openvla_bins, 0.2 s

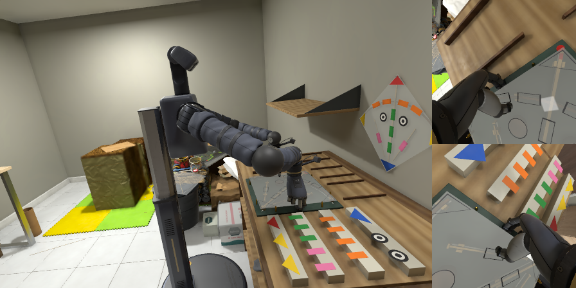R 361 254 958, 10 72 69, 6 69 -73, 32, tips 15 23 124, 23 70 125, 6 70 125, -10 40 65, -22 39 60. L 358 176 1236, 11 97 -21, -4 -21 -98, 32, tips 15 -23 125, 24 -70 125, 6 -70 125, -10 -40 66, -22 -40 59. Base. Camera 1427, -11 -96 -27

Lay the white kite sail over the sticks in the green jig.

128 128 127 128 128 128 90 128 128 128 128 128 128 128 128 128 128 128 128 128 128 128 128 127 129 128 128 128 90 128 128 128 128 127 128 128 128 128 128 128 128 129 128 128 128 128 128
